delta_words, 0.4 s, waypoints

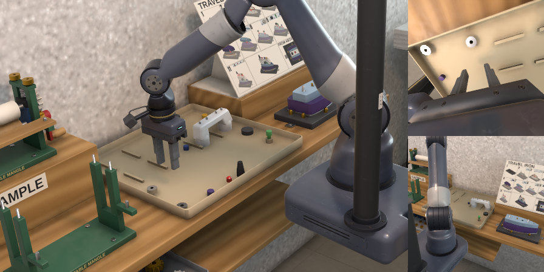R -149 780 1480, 1 100 1, -74 0 67, 40. Base. Camera 850, -3 44 90, 100 8 0

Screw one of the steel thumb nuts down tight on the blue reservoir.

R left 42 down 7 near 39 tipaway 0 B500500500
